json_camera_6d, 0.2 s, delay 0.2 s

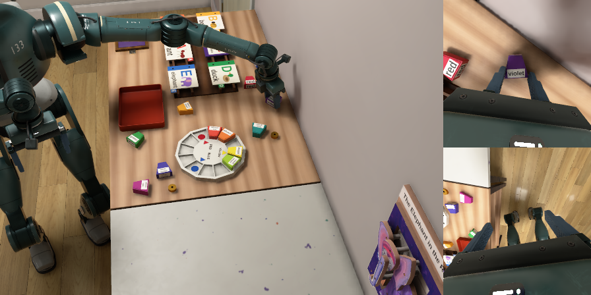R -452 25 1267, 0 68 73, -85 39 -36, 110. L 175 -164 1715, 17 58 80, 50 65 -58, 47. Base. Camera 1173, 0 -68 -73
{"right": {"position": [-0.452, 0.025, 1.267], "rotation": [0.525, 0.624, -0.579, -0.851, 0.385, -0.356], "gripper": 0.110}, "left": {"position": [0.175, -0.164, 1.715], "rotation": [0.850, -0.496, 0.175, 0.497, 0.648, -0.578], "gripper": 0.047}, "base": [0.000, 0.000, 0.000]}

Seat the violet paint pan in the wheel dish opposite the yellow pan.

{"right": {"position": [-0.452, 0.025, 1.267], "rotation": [0.525, 0.624, -0.579, -0.851, 0.385, -0.356], "gripper": 0.110}, "left": {"position": [0.175, -0.165, 1.713], "rotation": [0.851, -0.496, 0.175, 0.496, 0.647, -0.579], "gripper": 0.042}, "base": [0.000, 0.000, 0.000]}
